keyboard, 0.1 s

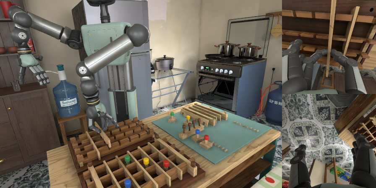R -591 193 888, 0 100 0, 97 0 -23, 126, tips 0 -75 145, 23 74 147, 0 74 147, -23 74 147. L -229 432 763, 9 99 6, -86 11 -51, 2, tips 0 11 144, 23 -78 145, 0 -9 146, -23 -78 145. Base. Camera 542, -2 32 95, 100 6 0

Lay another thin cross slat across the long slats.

L> f3 x2
